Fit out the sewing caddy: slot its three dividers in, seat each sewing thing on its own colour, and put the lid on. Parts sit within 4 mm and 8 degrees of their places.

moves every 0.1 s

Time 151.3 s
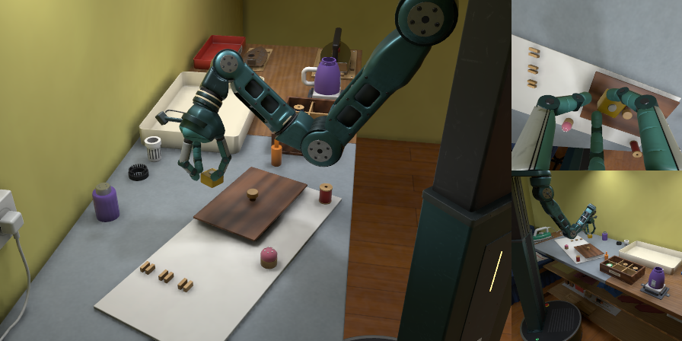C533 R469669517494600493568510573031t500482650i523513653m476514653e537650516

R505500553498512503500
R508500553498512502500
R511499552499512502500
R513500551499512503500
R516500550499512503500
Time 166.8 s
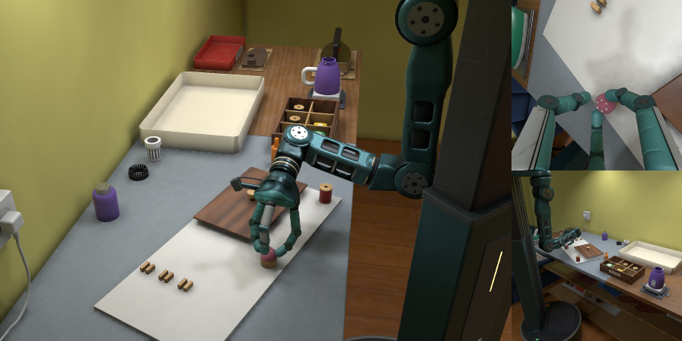C533 R505692475480583448529556578028t500482650i521512652m478513652e584661499

R500490500
R499480501
R493471507500503500500
R486467514501508499500
R478472525501513499500
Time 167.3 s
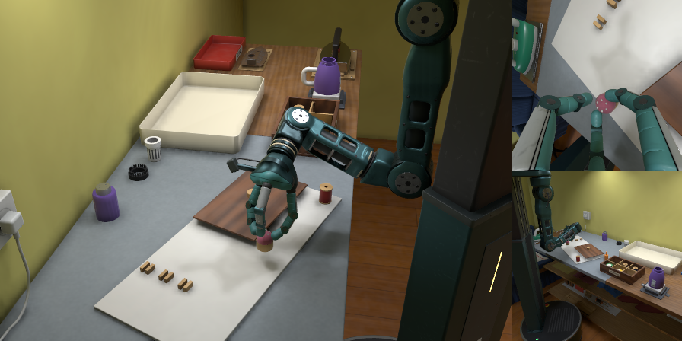C533 R502680478478583449534555576027t500484649i521512652m478513652e580662500

R472482535502517499500
R471490541502519499500
R473495543502519499500
R476499545502519499500
R480500547502518499500
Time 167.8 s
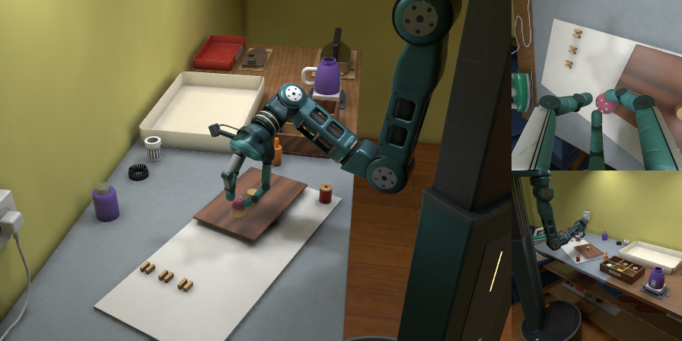C533 R487675500465585462559552562027t500484649i521512652m478513652e571661505

R483500549502518498500
R486500550502518498500
R489500551502517499500
R492500551502517499500
R496500551502517498500
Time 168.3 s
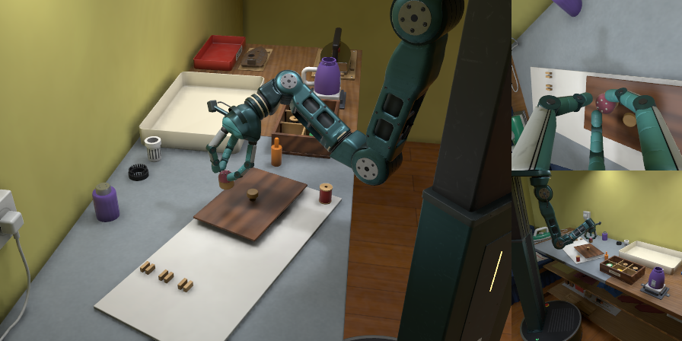C533 R480675528457587477577549541027t500484649i521512652m478513652e565660511

R498500551501516498500
R501500551501516498500
R504499552501516498500
R508500551501516498500
R510500551501515498500
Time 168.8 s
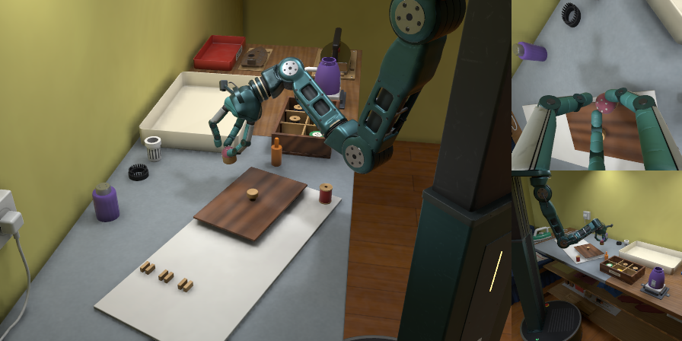C533 R481675557456589491588545516027t500484649i521512652m478513652e561658520

R513499550501515498500
R515500549501515498500
R518500548501515498500
R520500547501514498500
R523500546500514498500
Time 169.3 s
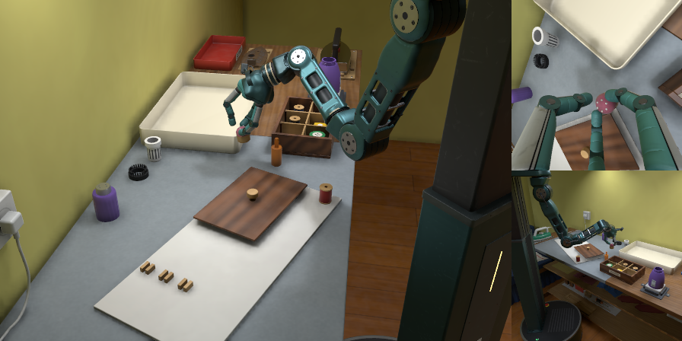C533 R488675582458591502590542494027t500484649i521512652m478513652e561656529

R525499546500514498500
R527499544500514498500
R529500542500514498500
R531500541501513499500
R533500540500513499500
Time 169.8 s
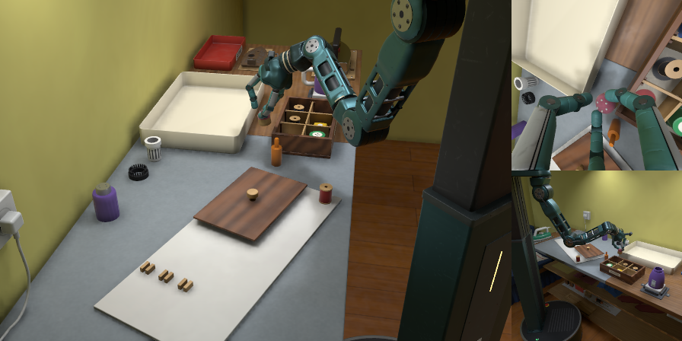C533 R505675609463592513586539468027t500484649i521512652m478513652e563652538

R535499539500513498500
R537499537500513498500
R538500535500513498500
R539500533500513498500
R541500531499513498500
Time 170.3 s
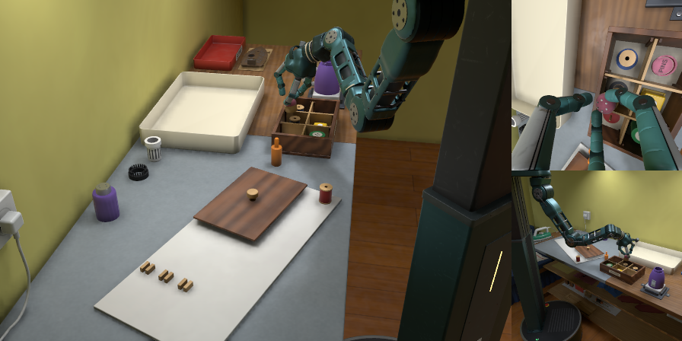C533 R525675629470593521577536447027t500484649i521512652m478513652e568648547

R542499529499512499500
R541500527500512499500
R539501523500511499500
R531501517500508499500
R521503511500505499500
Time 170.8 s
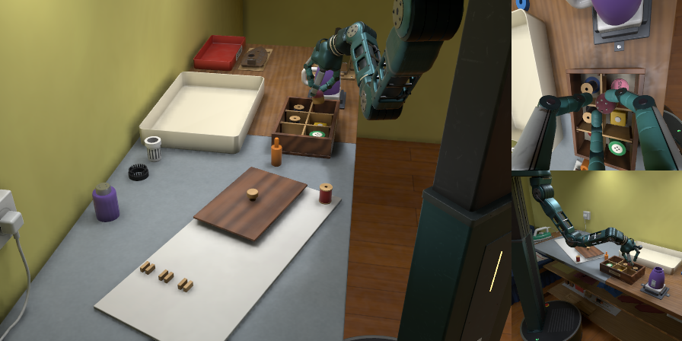C533 R545675643475594525566535433027t500484649i521512652m478513652e575644553

R510502505500503499500
hold
hold
R499500500
hold
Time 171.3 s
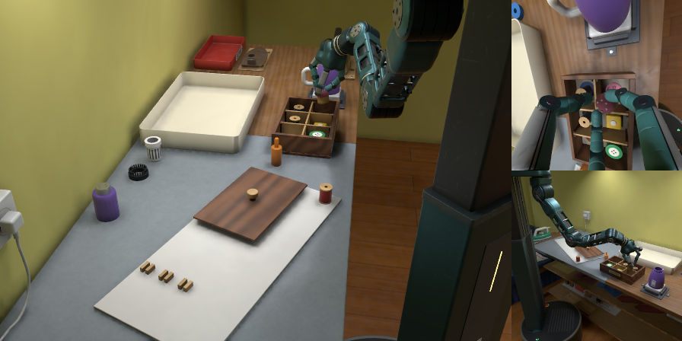C533 R549676645477594525563534431027t500484649i521512652m478513652e576644554

R500500500
hold
R501504500499500499500
R502510501498500498500
R501515501498500498500
R501517500
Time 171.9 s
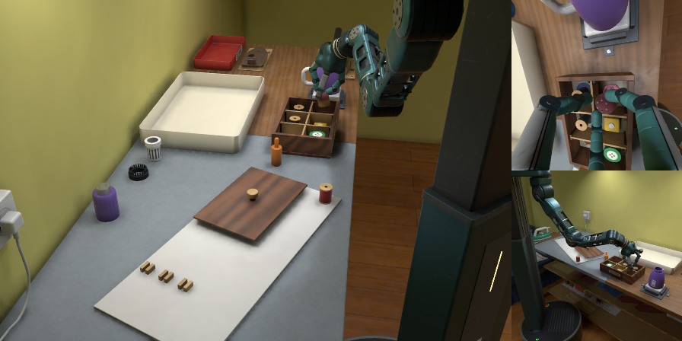C533 R550680645479595523564531430027t500484649i521512652m478513652e575643554

R500517500
R500517500
R500516500
R500514500
R500510500
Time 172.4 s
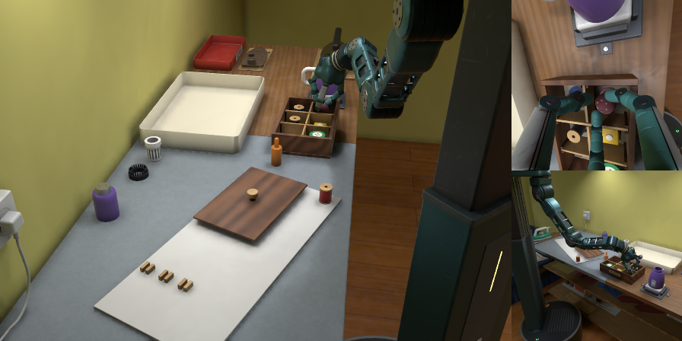C533 R550689645479595523564531430027t500484649i521512652m478513652e575644554

R499507500
R499504501
hold
hold
hold
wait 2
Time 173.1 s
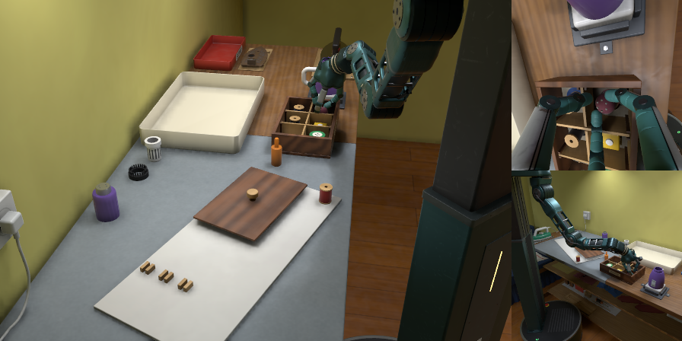C533 R549691645479595523564531430027t500484649i521512652m478513652e575644554

Rt500499500i490494495
Rt500496501i494497497m506496497
Rt500491503i500500499m501499499
Rt500491503i503502500m499501500
Rt500493502
Rt500493503i504502501
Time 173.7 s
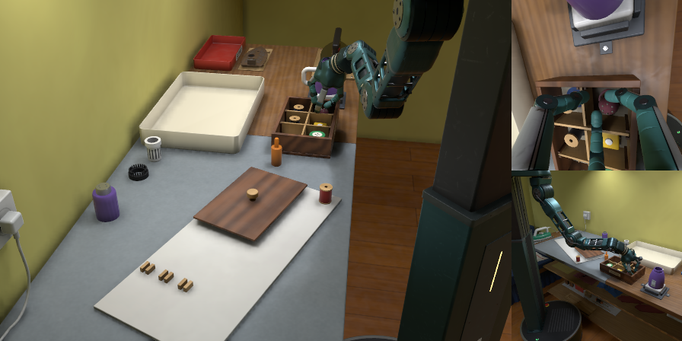C533 R549691645479595523564531430031t500478651i520512652m477513652e575644554

Rt500492503i505503501
Rt500497501
R501501500i504502501
Rt500501499
hold
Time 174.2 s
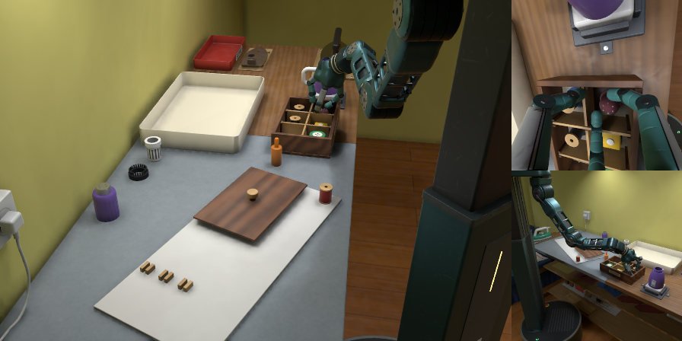C533 R549691645480595523564531430038t500472653i523514652m477513652e575644554

Rt500501500
hold
hold
R500494500
R500488500
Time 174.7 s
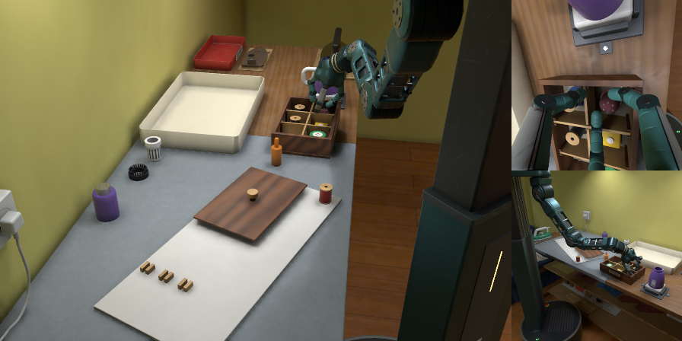C533 R550689645479595523564531430039t500473653i525515653m477513652e575644553

R500484501i499500500
R500485500
R500490500i498499499
hold
hold
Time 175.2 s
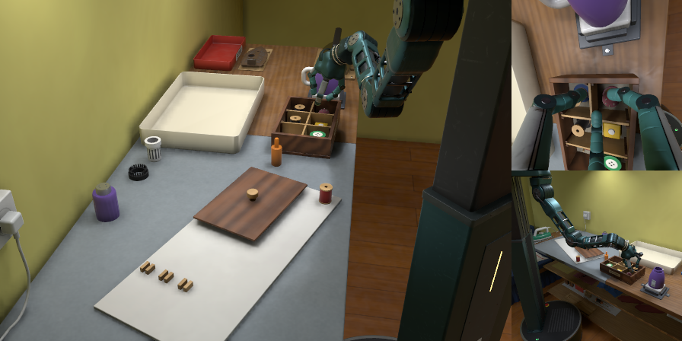C533 R550684645479595523564531430038t500473653i524514652m477513652e575644554

hold
R499497500t500504499i496498500m503498500
R499492500501500500500
R499484500504500500500t500501500i499500500m501500500
R499478498508499500500t500504499i497498498m504498498
R495468493512498500500t500501500i499499500m501499500
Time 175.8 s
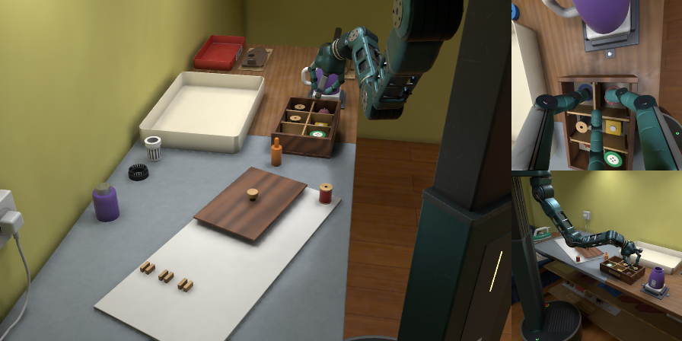C533 R549678645479593529565535432031t500476652i521512652m480512652e575645552

R490462484514496500500t500502499i497498499m503498499
R483466470513493499500t500504498i494496498m506496498
R477475458509491498500t500500501i500500501m499500501
R475487451504490498500t500500501i500500501m501500500
R476498448500489497500t500498502i503502502m496502502
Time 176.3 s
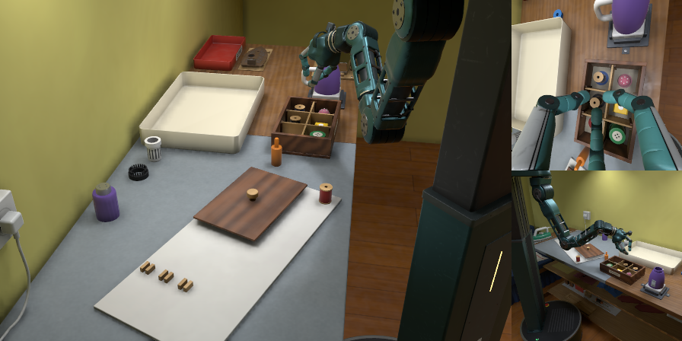C533 R540662628476587544573546449025t500479652i518510652m483510651e573654537

R478507447497488495500
R480511446495488495500t500499500
R483514446493488494500
R486515445492488494500
R490516445492488493500
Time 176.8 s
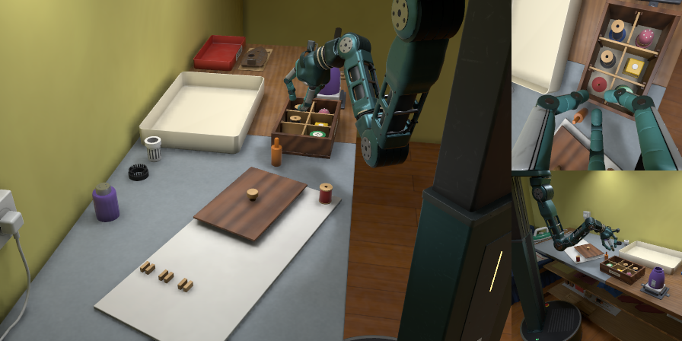C533 R530667598477592532587534464028t500477652i519511652m480511653e572659522

R493516445491488493500
R497515444491488492500
R500515444491488492500
R504514444491488491500
R507512445491488491500
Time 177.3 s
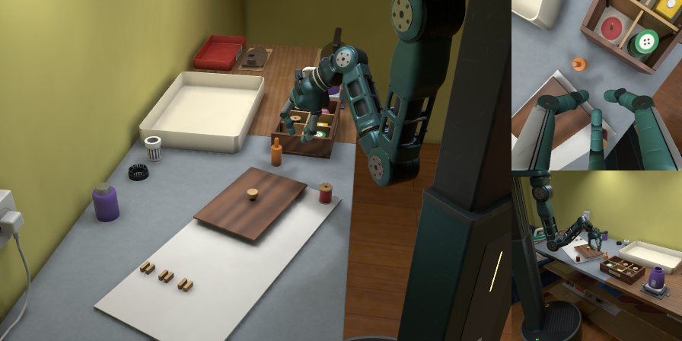C533 R530676567487598513597516481028t500477652i519511652m480511653e575662508

R510509450492489491500
R512507457492491492500
R511505467494493493500
R508504476496495495500
R504502487497497497500
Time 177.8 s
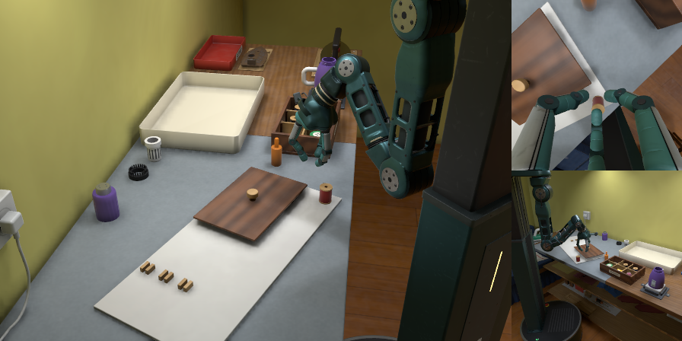C533 R536679545499600501600501495028t500477652i519511652m480511653e579662498

hold
hold
hold
hold
B499500500
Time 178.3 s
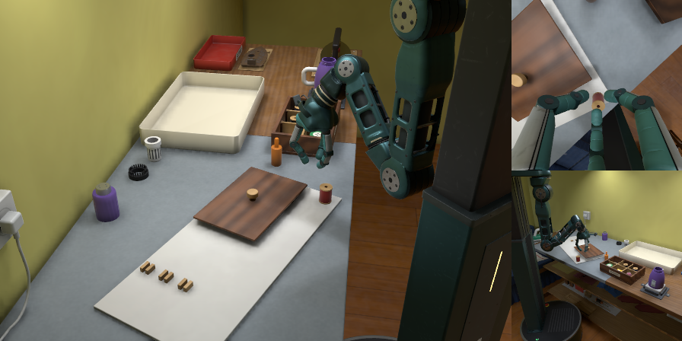C533 R536679544500600500600500496028t500477652i519511652m480511653e579662498

B491500500
B477500500
B468500500
B471500501
R502499497 B484500501
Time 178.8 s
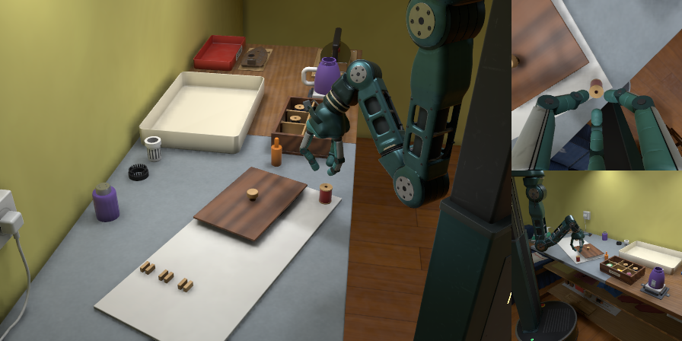C533 R543679535500600500600500496028t500477652i519511652m480511653e585662489

hold
hold
hold
hold
hold
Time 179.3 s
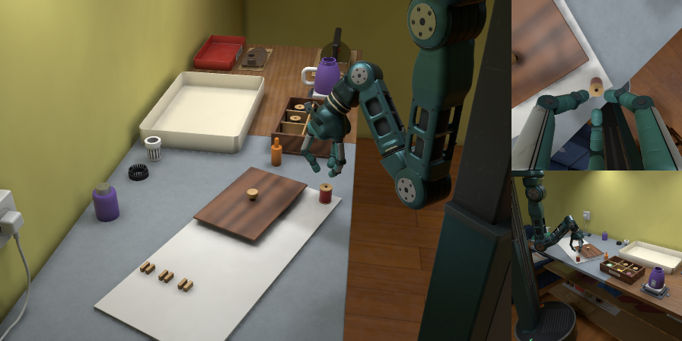C533 R542680535500600500600500496028t500477652i519511652m480511653e586662488

hold
hold
hold
R499506502
R500510501
